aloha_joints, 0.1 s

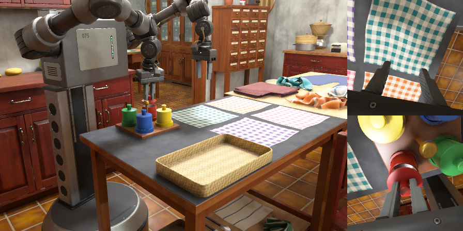R joints 114 -6 -109 108 -55 23 -135, 370 50 115, -15 5 -99, -31 -95 0, 17. L joints 127 36 -125 112 -68 23 59, 494 291 181, 0 0 -100, -98 21 0, 50. Torso joints 642. Base. Camera 1182 -866 418, -57 76 -30, 80 59 -1
[2.224, 0.634, -2.187, 1.955, -1.195, 0.401, 1.024, 0.46, 1.995, -0.112, -1.906, 1.885, -0.963, 0.403, -2.362, 0.16, 0.642, 0.000, 0.000, 0.000]

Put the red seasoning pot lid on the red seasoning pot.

[2.224, 0.634, -2.187, 1.955, -1.195, 0.401, 1.024, 0.46, 1.979, -0.115, -1.918, 1.882, -0.959, 0.386, -2.366, 0.01, 0.642, 0.000, 0.000, 0.000]
